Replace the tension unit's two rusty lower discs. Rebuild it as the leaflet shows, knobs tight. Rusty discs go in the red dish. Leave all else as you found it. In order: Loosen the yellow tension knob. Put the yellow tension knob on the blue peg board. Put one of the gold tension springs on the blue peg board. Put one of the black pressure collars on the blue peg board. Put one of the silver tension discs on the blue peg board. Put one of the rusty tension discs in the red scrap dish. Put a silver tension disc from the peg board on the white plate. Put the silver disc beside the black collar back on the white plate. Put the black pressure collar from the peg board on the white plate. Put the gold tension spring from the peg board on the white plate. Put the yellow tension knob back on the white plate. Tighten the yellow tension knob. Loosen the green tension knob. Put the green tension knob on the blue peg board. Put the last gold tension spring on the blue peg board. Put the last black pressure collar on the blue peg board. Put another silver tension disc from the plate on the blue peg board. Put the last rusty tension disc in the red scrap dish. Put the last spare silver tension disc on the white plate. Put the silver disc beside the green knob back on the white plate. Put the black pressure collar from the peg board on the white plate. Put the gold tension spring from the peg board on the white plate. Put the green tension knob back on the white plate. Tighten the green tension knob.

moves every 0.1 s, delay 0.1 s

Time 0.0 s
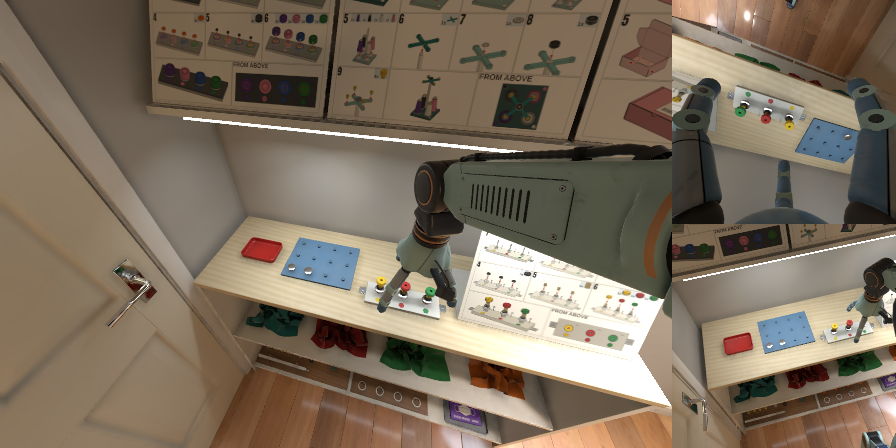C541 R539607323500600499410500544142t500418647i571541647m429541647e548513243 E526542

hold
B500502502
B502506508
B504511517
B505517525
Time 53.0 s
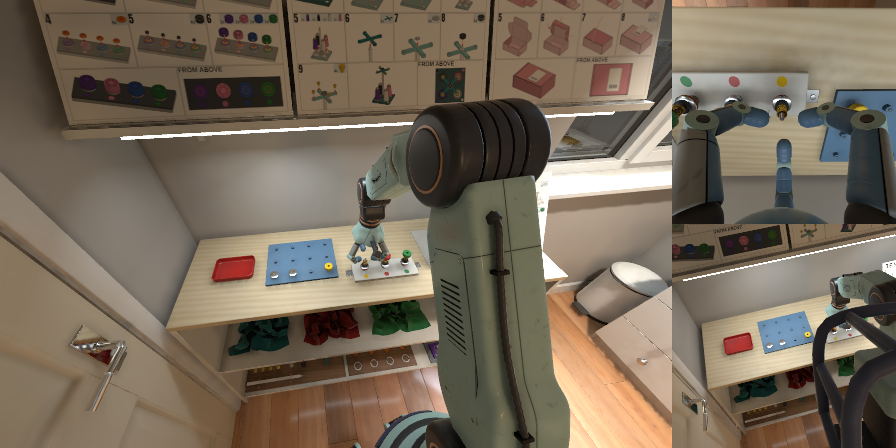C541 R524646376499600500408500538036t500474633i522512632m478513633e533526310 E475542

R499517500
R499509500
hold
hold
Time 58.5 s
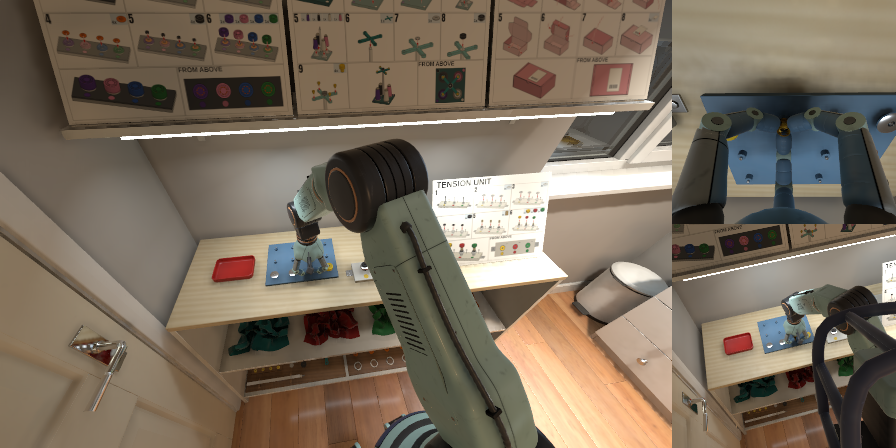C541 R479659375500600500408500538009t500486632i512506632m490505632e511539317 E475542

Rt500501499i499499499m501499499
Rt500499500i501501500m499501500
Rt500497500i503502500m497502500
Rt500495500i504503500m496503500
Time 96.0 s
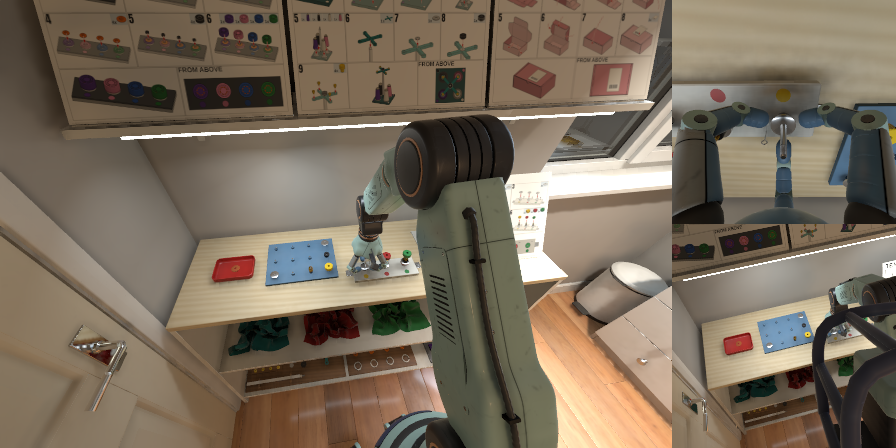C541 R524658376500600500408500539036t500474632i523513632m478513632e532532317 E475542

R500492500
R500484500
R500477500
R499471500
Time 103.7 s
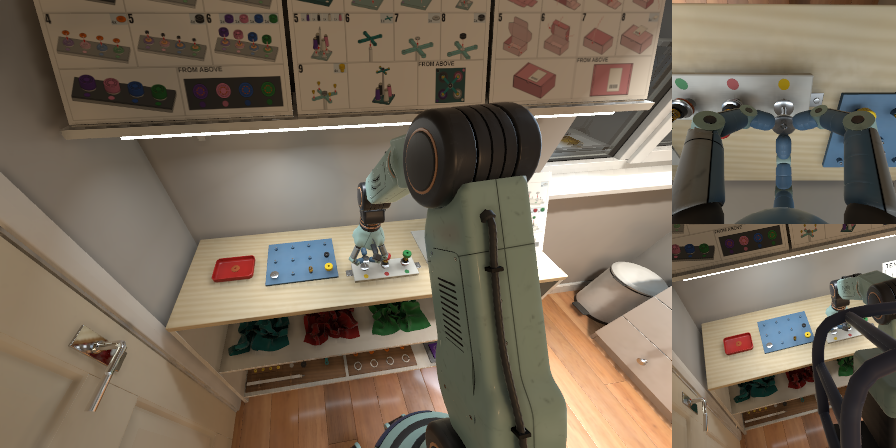C541 R524648376500600500408500538022t500480632i517509632m484509632e533527312 E475542

hold
R500503500
R500507500
R500510500
R500512500
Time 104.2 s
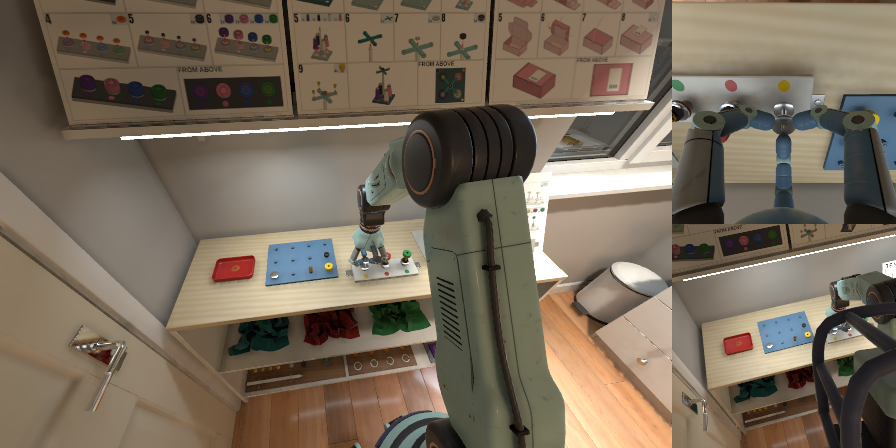C541 R524650376500600500408500538022t500480632i517509632m484509632e533528313 E475542

R500513500
R500513500
R500510500
R500506500
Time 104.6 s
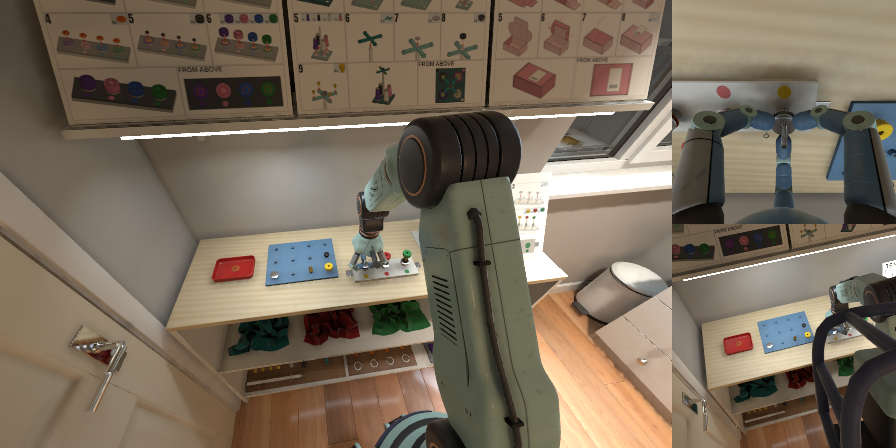C541 R524656376500600500408500538022t500480632i517509632m484509632e532531316 E475542

hold
R500501500
hold
hold
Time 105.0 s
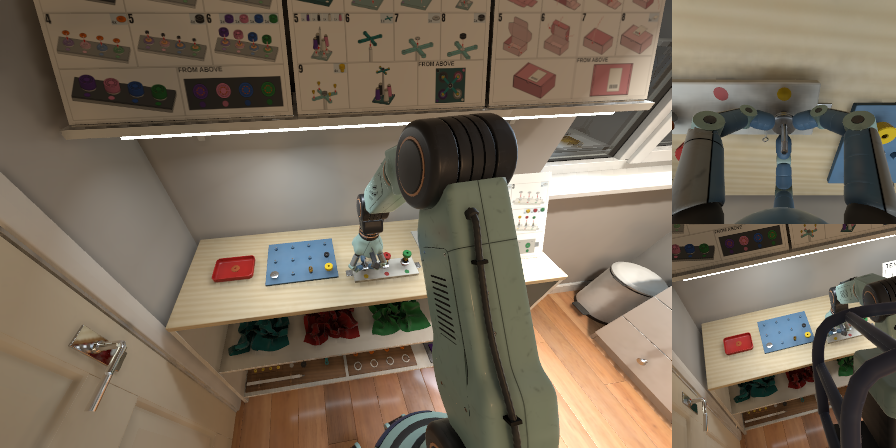C541 R524657376500600500408500538022t500480632i517509632m484509632e532531317 E475542

Rt500501500i498499499m502499499
Rt500500499i499500500m501500500
Rt500498500i502501500m498501500
Rt500495500i504502500m496502500
Rt500494500i506504500m493504500
Rt500495500
hold
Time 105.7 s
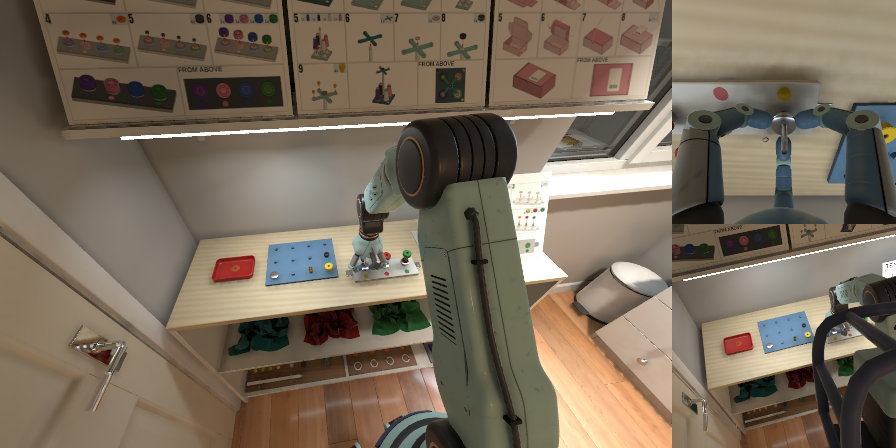C541 R524657376500600500408500538030t500476632i520511632m481511632e532531317 E475542

hold
hold
hold
R500497500
R500492500
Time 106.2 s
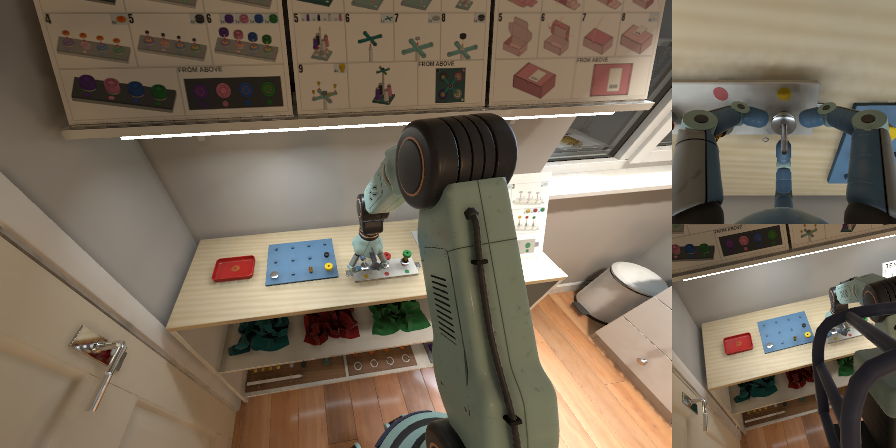C541 R524657376500600500408500538037t500473632i523513632m477513632e532531317 E475542

R500485500
R500477500
R499472500
R497470501
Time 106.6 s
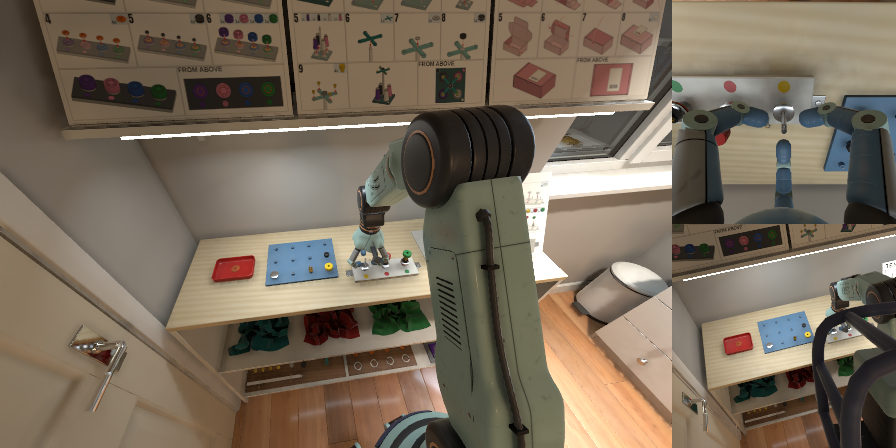C541 R524649376500600500408500538037t500473632i523513632m477513632e533528313 E475542

R490475505
R480483509
R469492514500500500500
R461498518
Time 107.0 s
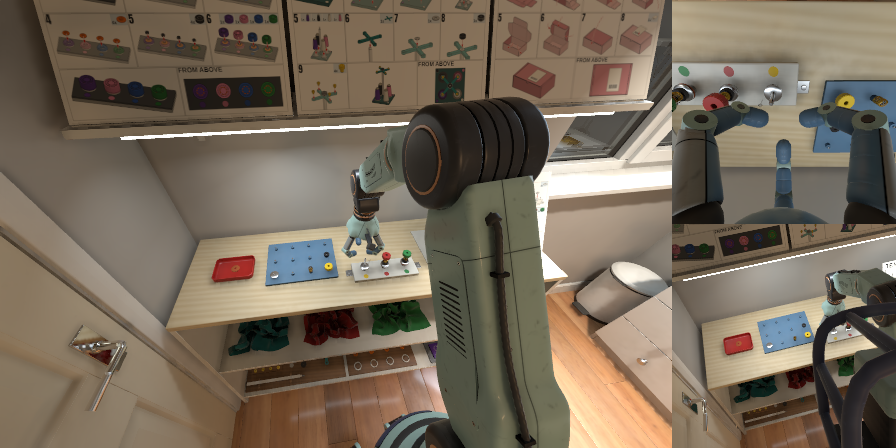C541 R518639379500600500408500538037t500473632i523513632m477513632e532525310 E475542

R458501519
R456504520
R460511518
R469521514
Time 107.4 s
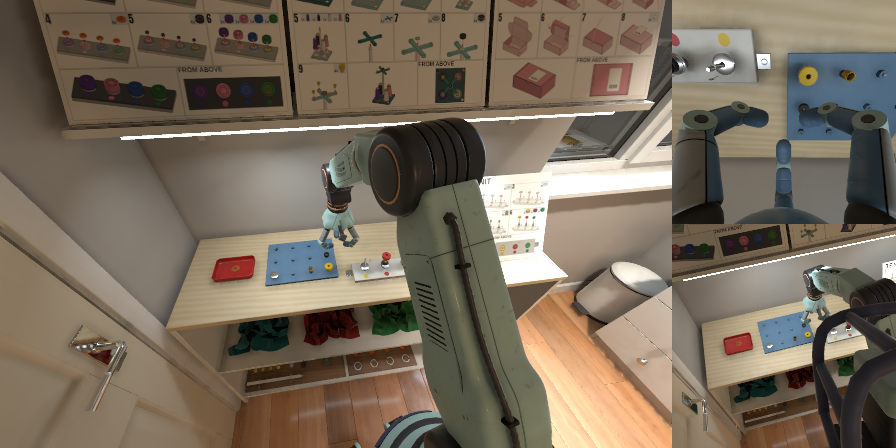C541 R498641388501600500408501538037t500473632i523513632m477513632e522535318 E475542

R479526510
R489527506
R495522503
R499515500
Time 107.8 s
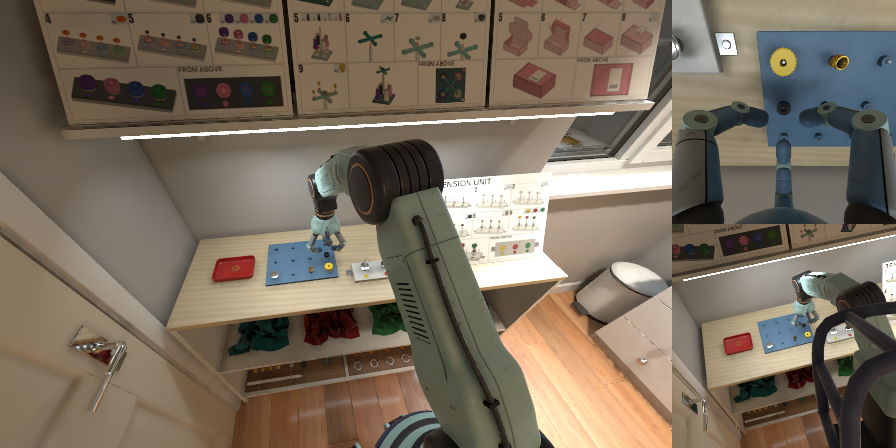C541 R492651391500600500408501538037t500473632i523513632m477513632e518541322 E475542

R500508500
hold
hold
hold
R501503499t500502500i498499500m502499500
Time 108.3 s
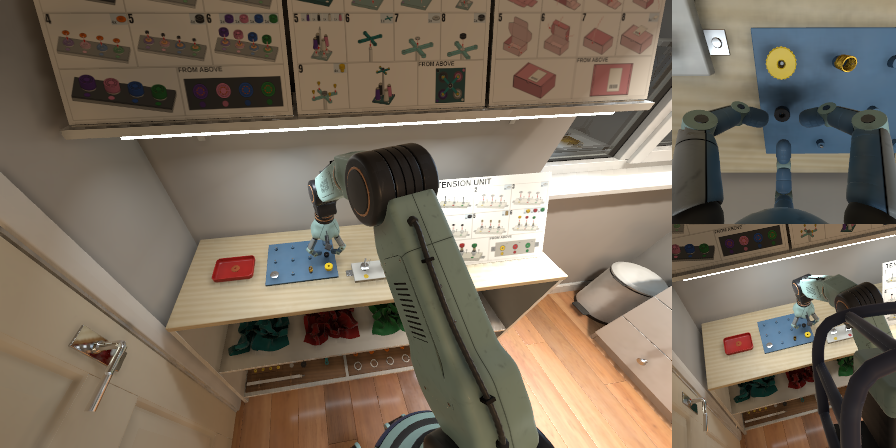C541 R492654391500600500408500538037t500473632i523513632m477513632e517543324 E475542

R501507499t500504499i496497498m505498498
R501511499t500502500i499499500m501500500
R500512500t500503499i497498498m503498498
R500510500t500499500i499500500m501500500
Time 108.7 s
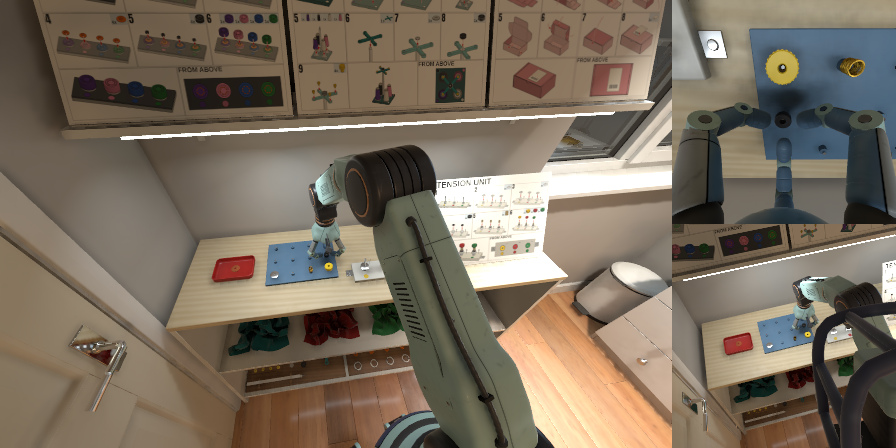C541 R492658391500600500408500538031t500476632i521512632m480512632e517544325 E475542

R500506500t500502499i496498499m504498499
Rt500499501i501501501m499501501
R500501500t500500501
hold
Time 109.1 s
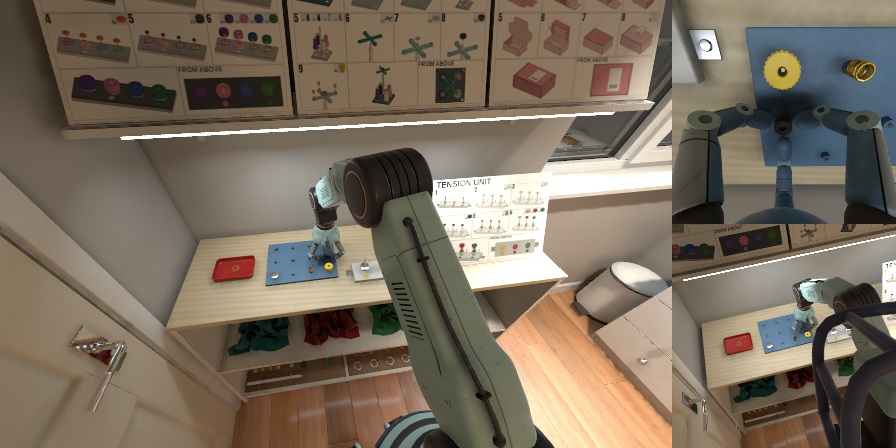C541 R492660391500600500408500538029t500477632i519511631m481511631e517546326 E475542

Rm499500501
Ri500500501
hold
Rt500505500i496498500m504498500
hold
Ri496497500m504498500
Rt500503500i496498500m504498500
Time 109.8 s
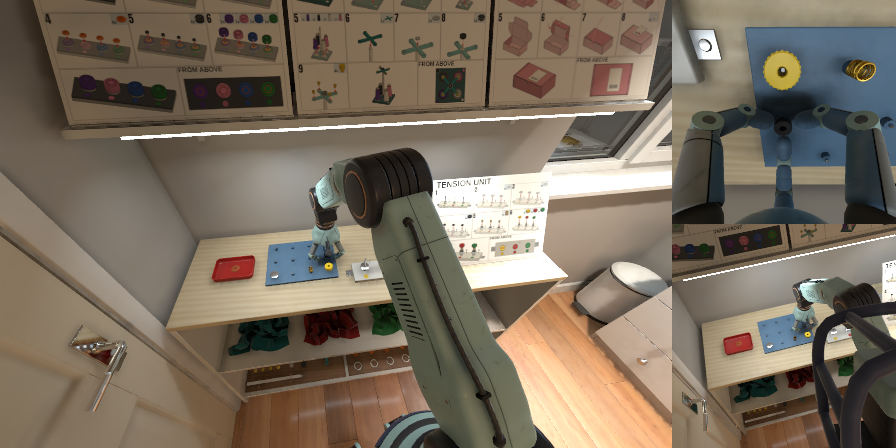C541 R492660391500600500408500538024t500481632i517510632m483510632e517546326 E475542

Rt500503500i496498500m504498500
Rt500503500i496498500m504497500
Rt500504500i496497500m504497500
Rt500500499i499499499m502499499
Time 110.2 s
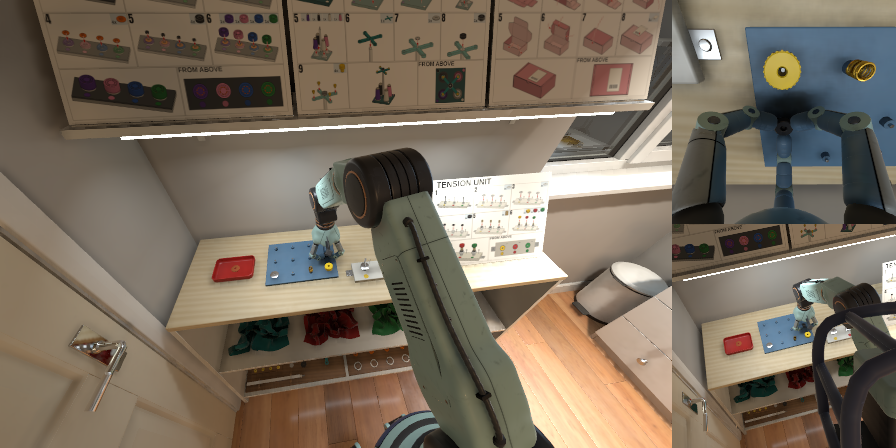C541 R492660391500600500408500538016t500483633i514508633m486508633e517546326 E475542

Rt500502497i496498496m504498496
hold
R500499500i496498497
R500494500t500502499m503498498
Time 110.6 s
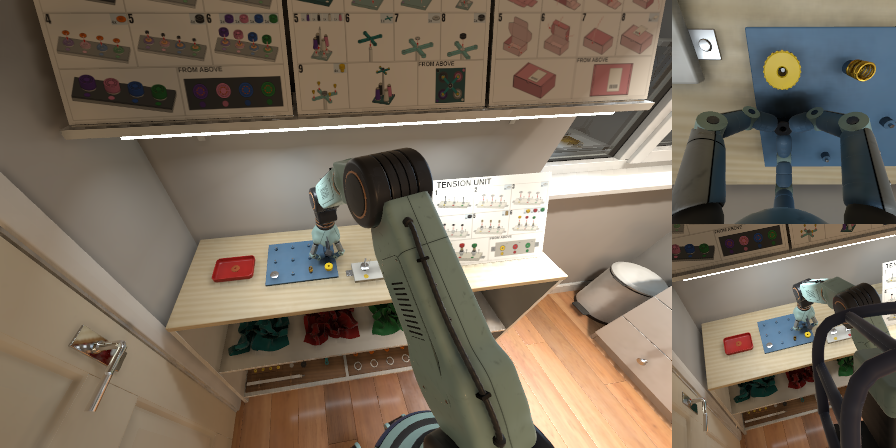C541 R492660391500600500408500538015t500483631i513508631m487508632e517546326 E475542

R500488500i497498499
R501480500
R502474499
R505470497
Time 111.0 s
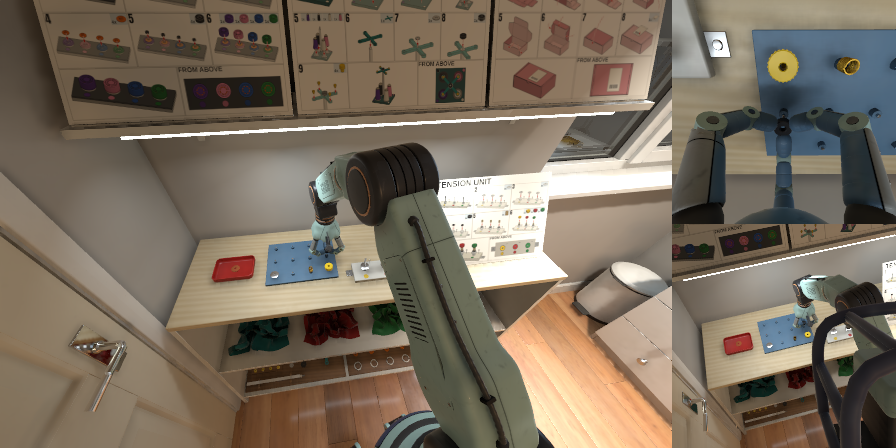C541 R492653391500600500408500538015t500483632i513508632m487507632e518543324 E475542

R511470494
R522473490
R532479486
R539488482
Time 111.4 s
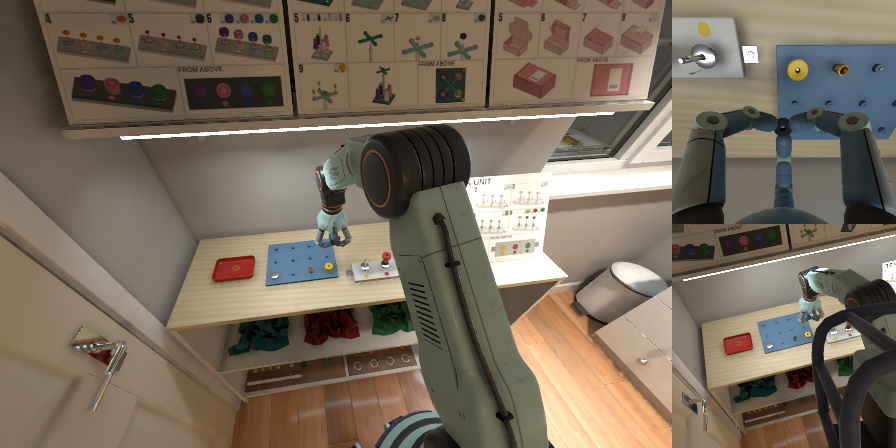C541 R499641388500600500408500538015t500483632i513508632m487507632e522535318 E475542

R544495480
R541499481
R537501483500501499500
R528507487
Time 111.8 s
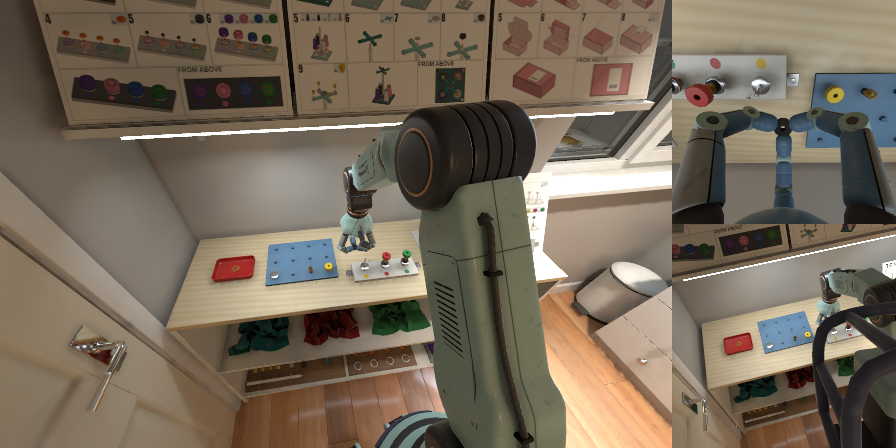C541 R517639379499600500408499538015t500483632i513508632m487507632e530526310 E475542

R519512491
R510512496
R503510499i497497497
R500506500
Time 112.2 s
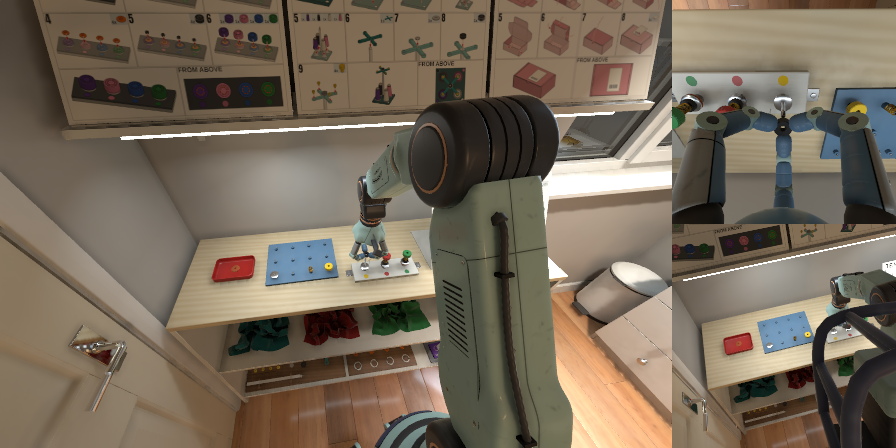C541 R524644376500600500408500539015t500483632i513507632m487507632e533525310 E475542

hold
hold
R500503500t500501500i498499499m501499500
R500507500
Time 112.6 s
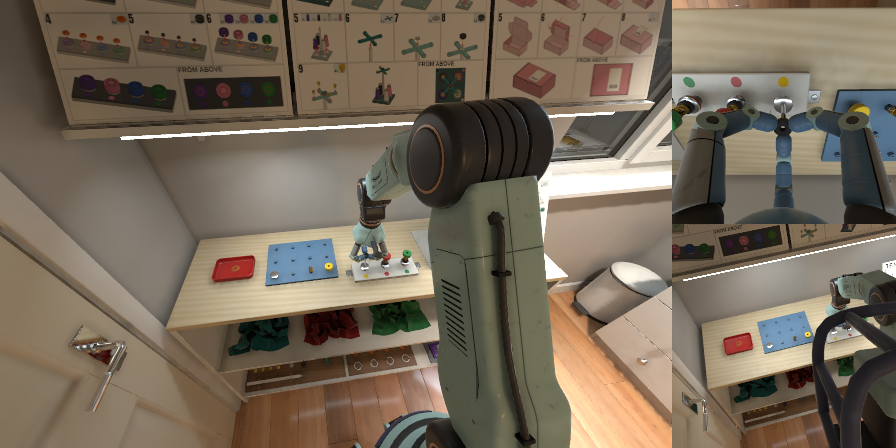C541 R524645376500600500408500539015t500483632i513507631m487507632e533525310 E475542

R500508500
R500506501t500502499
R500505501
R500504500
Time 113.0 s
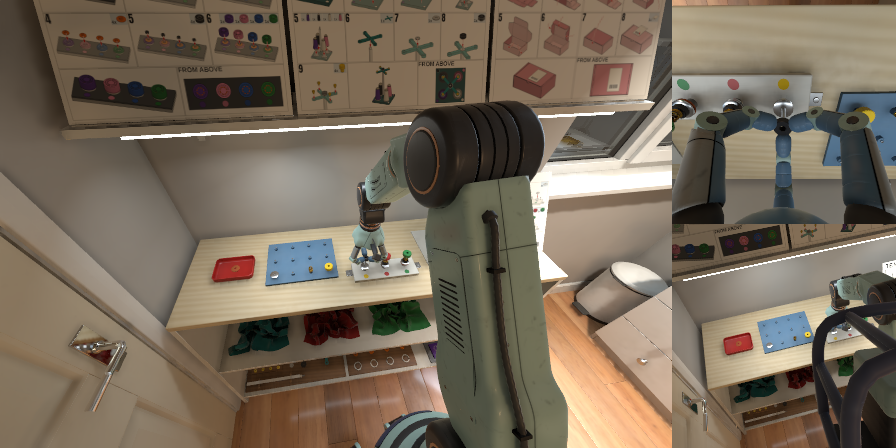C541 R524648376500600500408500539016t500483632i513507632m486507632e533527311 E475542

hold
R500501500
hold
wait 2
R500504500
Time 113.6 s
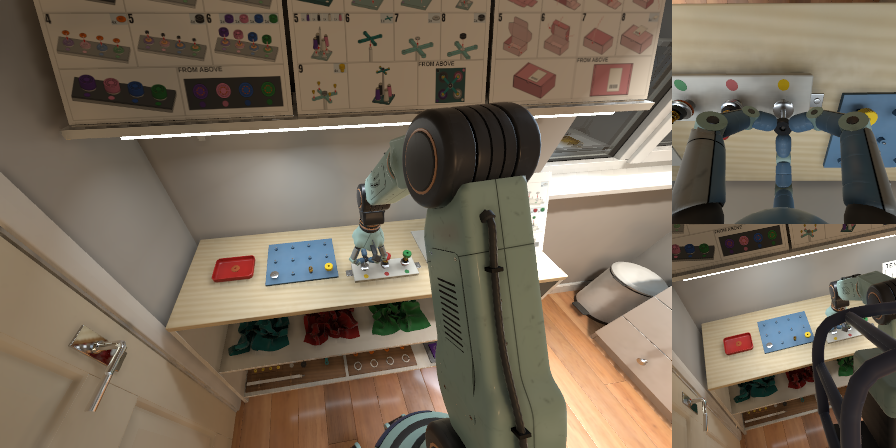C541 R524649376500600500408500539016t500483632i513507632m486507632e533527312 E475542

R500509500
R499513500i499498500
R499514500
R500512500
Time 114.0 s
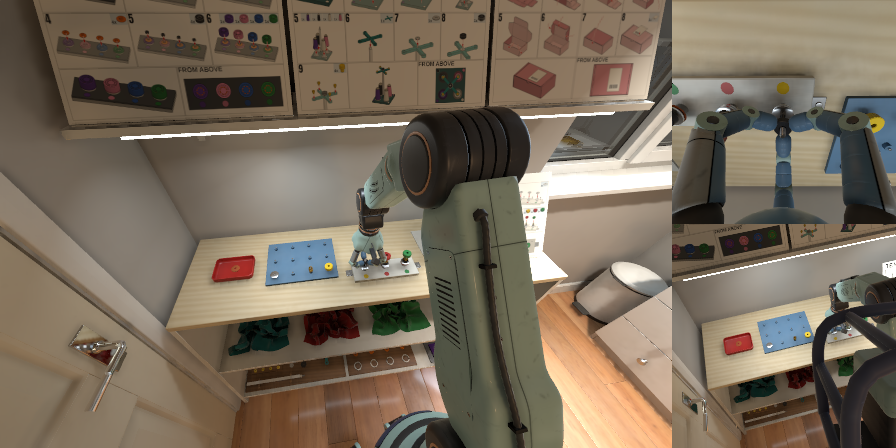C541 R524653376500600500408500539016t500483632i513507632m486507632e532529314 E475542

R500509500
R500505500
hold
hold
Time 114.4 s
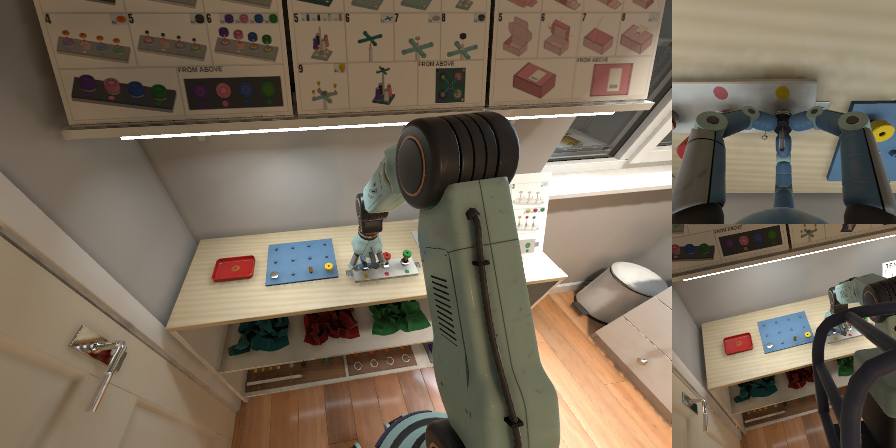C541 R524656376500600500408500539016t500483632i514507632m486507632e532530316 E475542

Ri499499499
Rt500501500i499500500m501500500
Rt500499500i501501500m499501500
Rt500496500i503502500m497502500
Rt500494500i505502500m495502500
Rt500494500i506504500m494503500
Rt500497500
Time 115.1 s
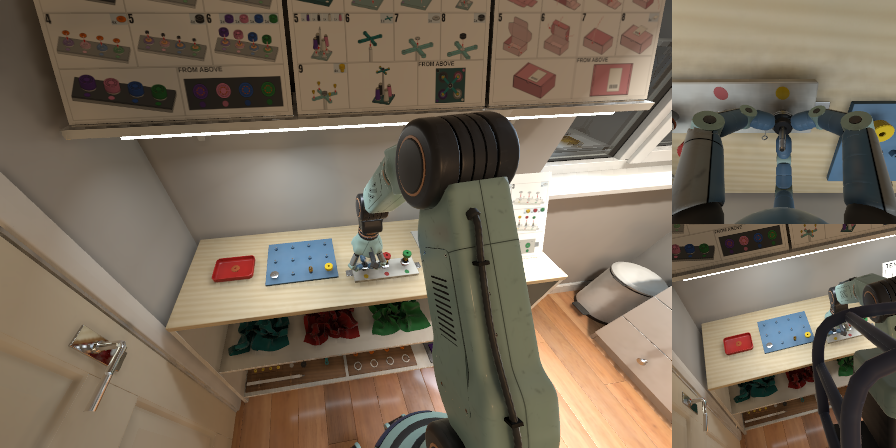C541 R524656376500600500408500539023t500479632i516509632m484509632e532530316 E475542

Rm498502500
R500499500
R500494500
R500488500
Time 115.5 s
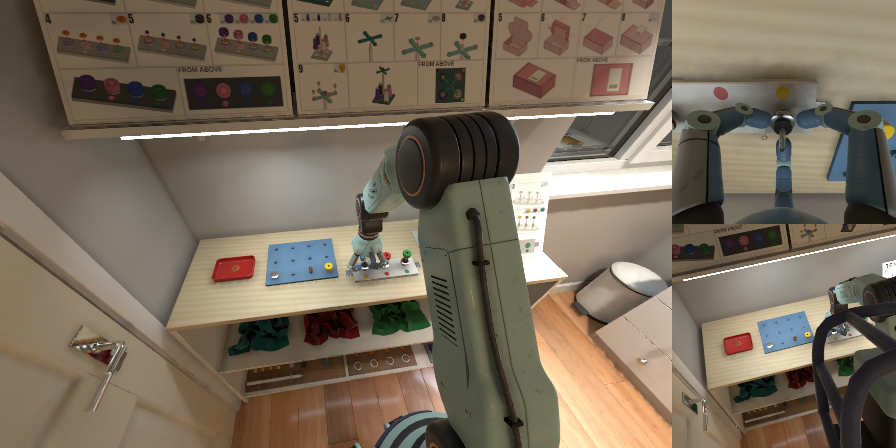C541 R524656376500600500408500539031t500476632i520512633m480511633e532530316 E475542

R501479500
R500472500
R495470499
R487473499
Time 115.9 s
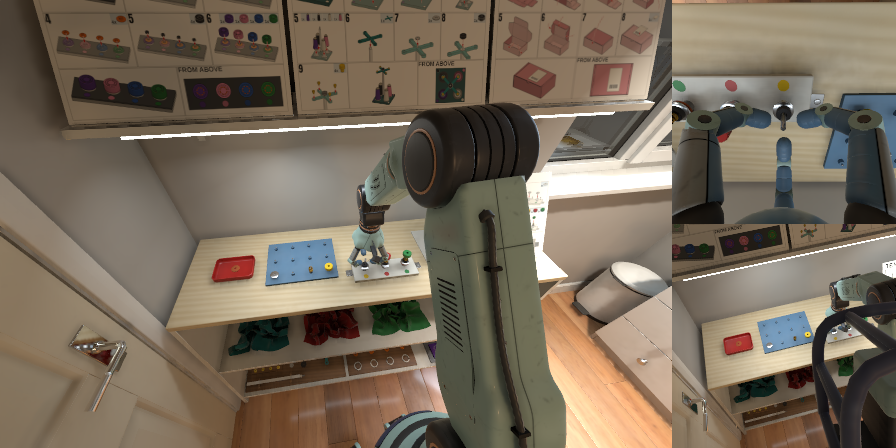C541 R524646376500600501408500539031t500476632i521512633m480512633e533525310 E475542

R476482499
R465492499
R455498499
R449499498499499501500
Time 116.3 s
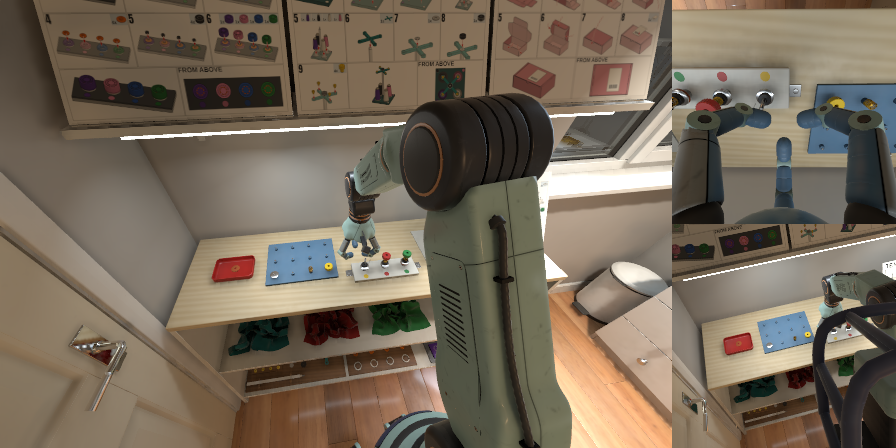C541 R514639376501600501408500539031t500476632i521512633m480512633e530524308 E475542

R447499497
R448501497
R452507498
R459514498
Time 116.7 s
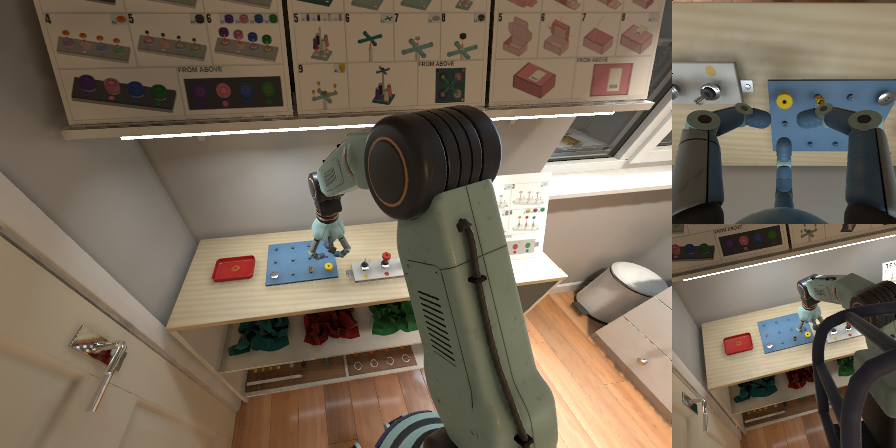C541 R489639375500600500408500538031t500476632i521512633m480512633e518529310 E475542

R474520499
R486523499
R495519500
R499512500
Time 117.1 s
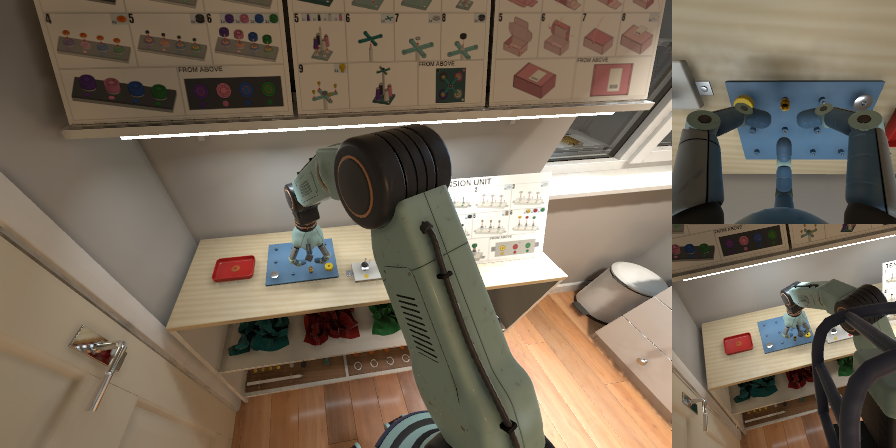C541 R479648374500600500408500538031t500476632i521512633m480512633e513535313 E475542

R500506500
hold
hold
hold
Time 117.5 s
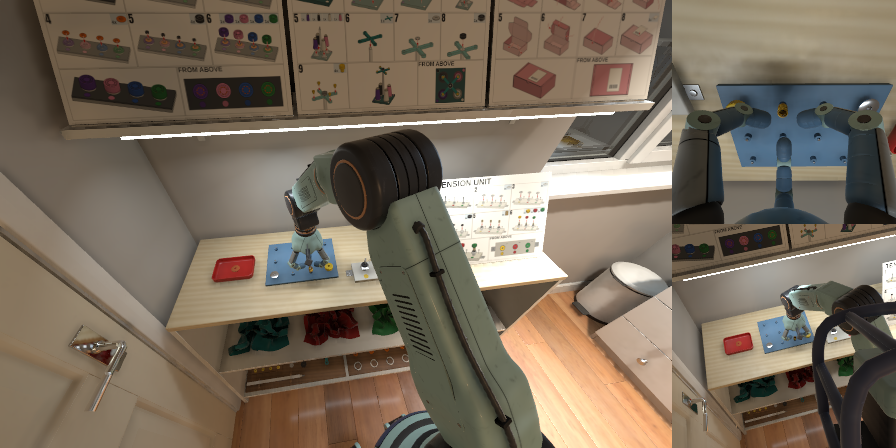C541 R479650374500600500408500538031t500476632i521512633m480512633e513535314 E475542

R501503500t500502499i498499499m502499499
R501507500t500504499i495497498m505497498
R500511500t500502500i499499500m501499500
R500512500t500503500i497498499m503498499
R500513500t500499500i499500500m500500501
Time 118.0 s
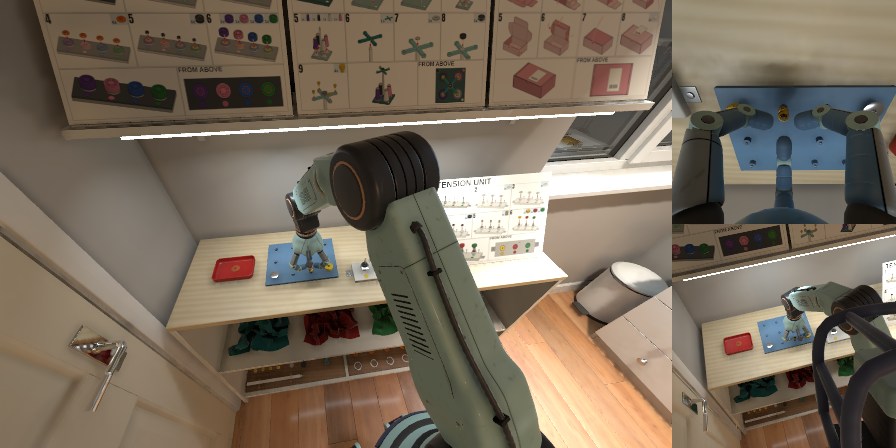C541 R479654374500600500408500538025t500479632i518510632m483510632e512537315 E475542

R500512500t500500501i500500501m499501501
R500509500i501501501
R500506500
R500503500
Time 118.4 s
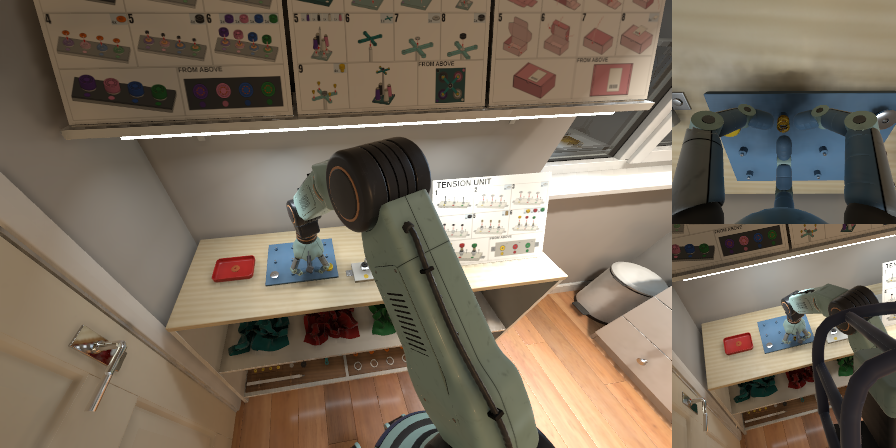C541 R479658374500600500408500538025t500479633i518510632m482510632e511539317 E475542

hold
hold
Rt500505500i496498500m504497500
hold
Rt500505500i496497500m504497500
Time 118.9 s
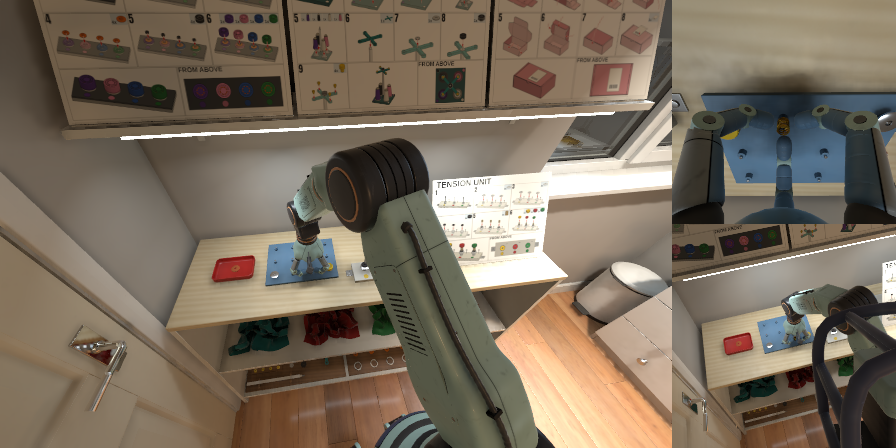C541 R479659374500600500408500538024t500480633i517510632m482510633e511539317 E475542

Rt500504500i496497500m504498500
Rt500504500i496497500m504498500
Rt500504500i496498500m505498500
Rt500499500i499500500m505498500
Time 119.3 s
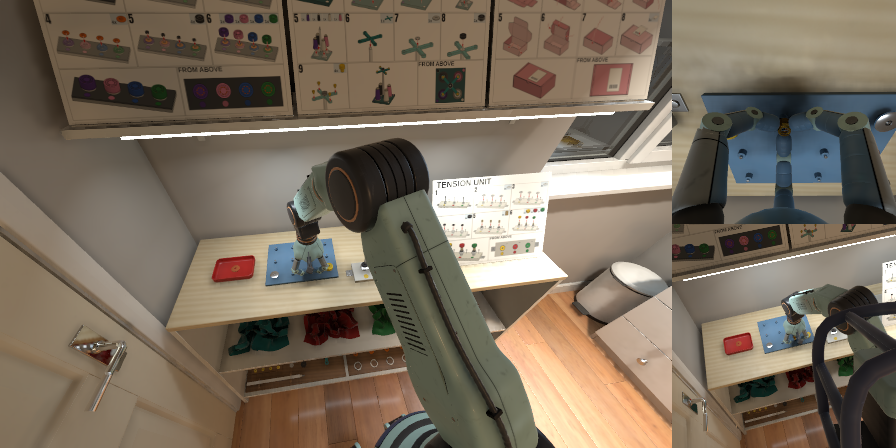C541 R479659374500600500408500538012t500486633i512507633m487507633e511539317 E475542

Rt500501498i497499498m502499498
R500501500t500503497i496497496m503498496
Rt500503498i496498497m502499497
R500499500i497498498
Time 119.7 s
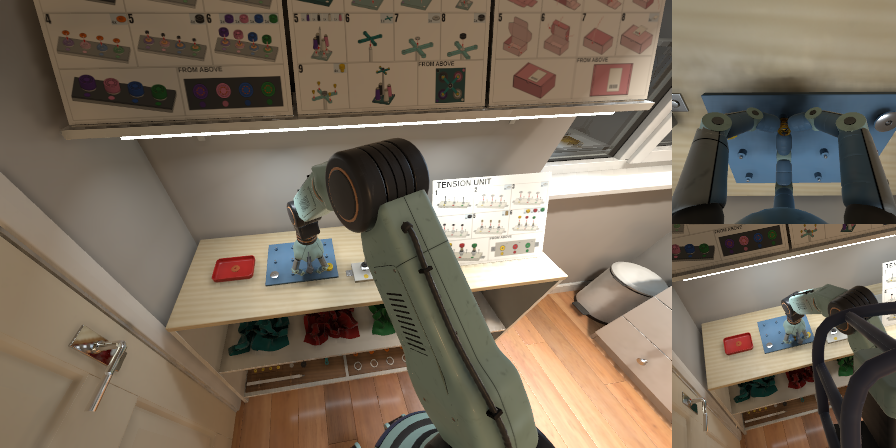C541 R479659374500600500408500538010t500487632i512507632m489506633e511539317 E475542

R500495500
R500489499
R501481499
R502475500
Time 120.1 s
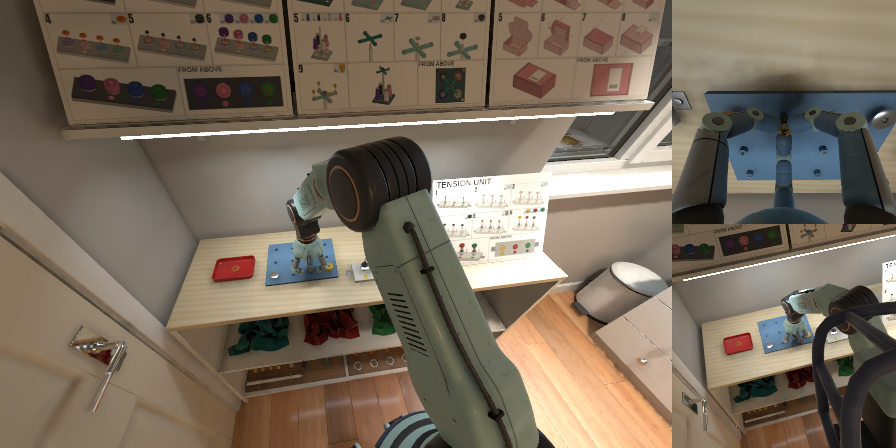C541 R479657374500600500408500538010t500487632i512507632m489506632e512538316 E475542

R506471501
R511470501
R522474501
R533480502
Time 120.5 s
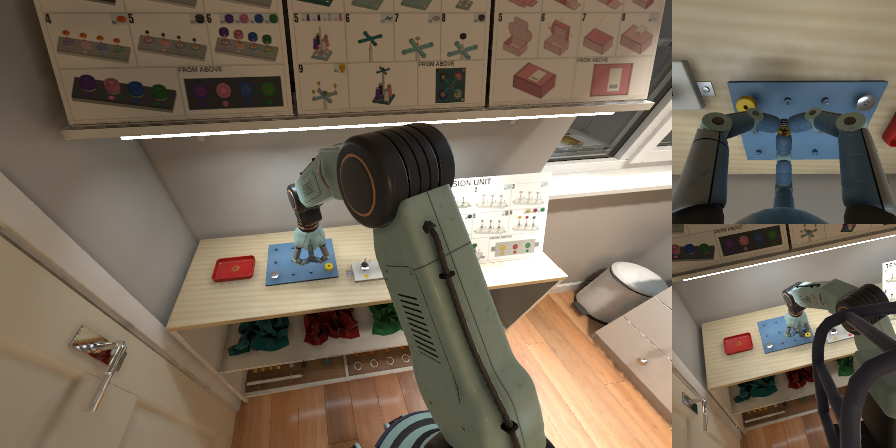C541 R482645375500600500408500538010t500487632i512507632m489506632e516532312 E475542

R542488502
R549495502
R550500503500500499500
R549500503m503498498
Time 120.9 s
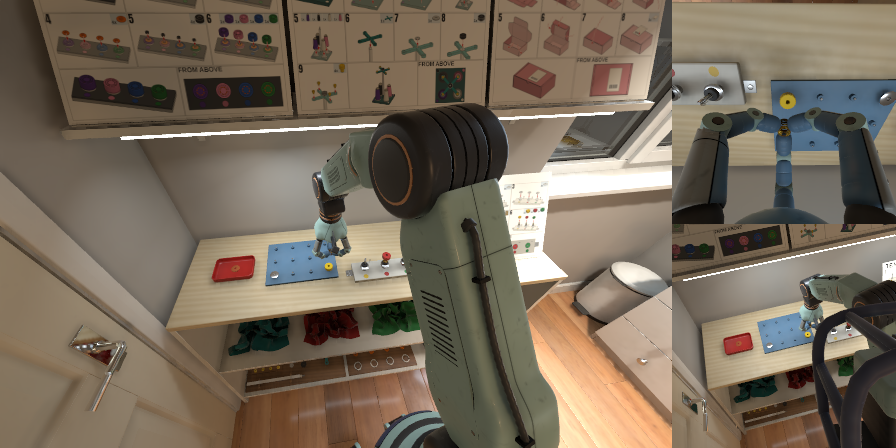C541 R502639375499600500408499538010t500487632i512507632m489506632e526525308 E475542

R544500503i496497498
R538501502
R529505501t500503499m504498498
R521509501
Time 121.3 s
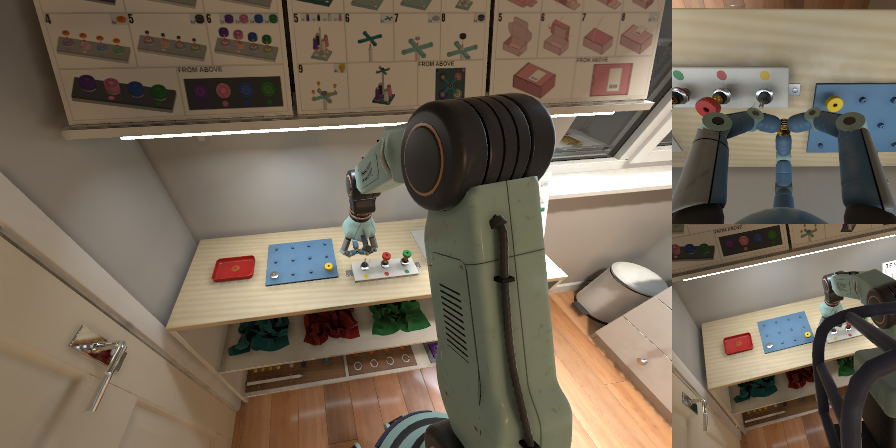C541 R518639376499600500408499538010t500487632i511506632m489506632e532524307 E475542

R511510501i496498497
R503509500
R500505500
R500502500
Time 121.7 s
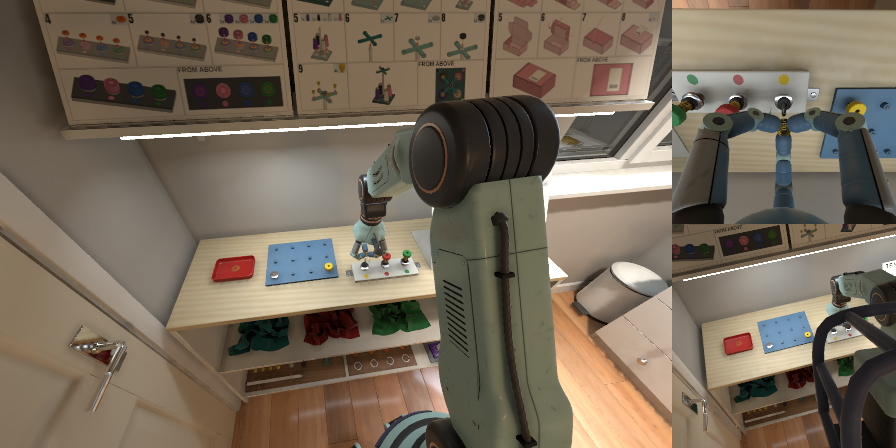C541 R524643376500600500408500538010t500487633i511506632m489506632e533525309 E475542

hold
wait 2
R500503500
R500506499
R500507499
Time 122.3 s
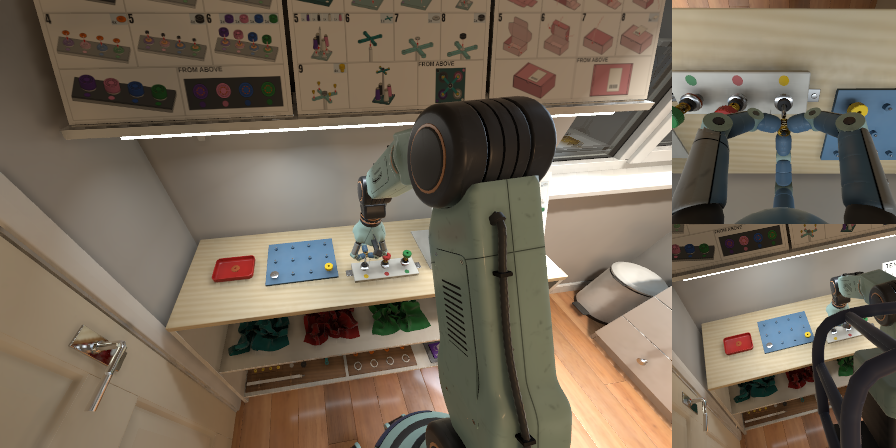C541 R524644376500600500408500538010t500487633i511506632m489506632e533525310 E475542

R500506500
R500505500
R500504500
hold
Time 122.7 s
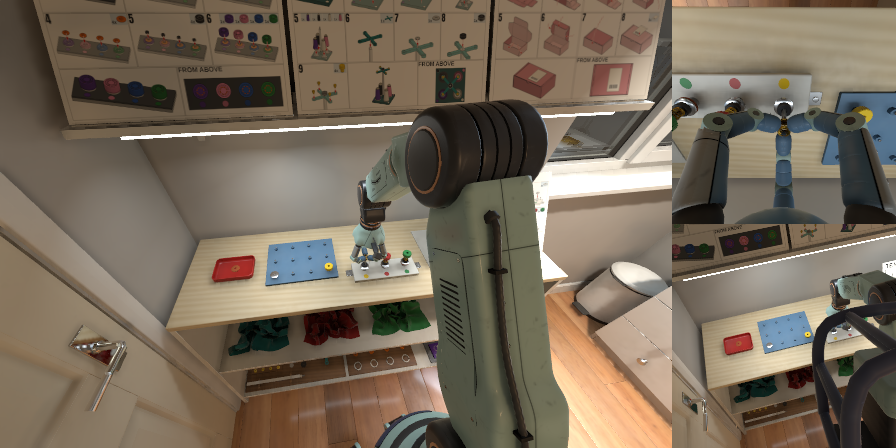C541 R524647376500600500408500538010t500487633i511506632m489506632e533526311 E475542

R500501500
hold
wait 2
R500503501
R500506501
